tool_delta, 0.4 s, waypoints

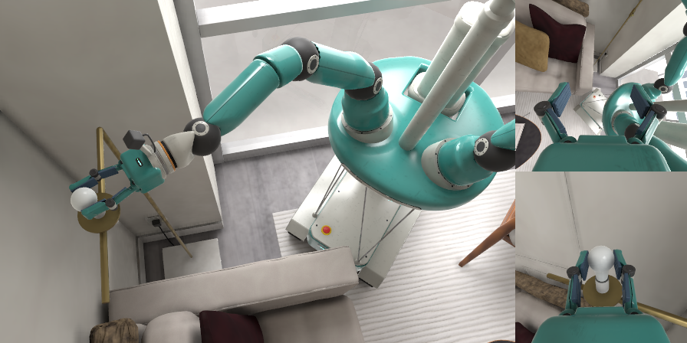R -304 671 245, -84 -3 -55, -55 0 84, 40. L 516 729 173, -80 60 11, -16 -37 91, 96. Camera 2063, -1 91 40, 100 1 0

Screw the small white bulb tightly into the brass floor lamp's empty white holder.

R500500501463500499491 L500500500500500500500
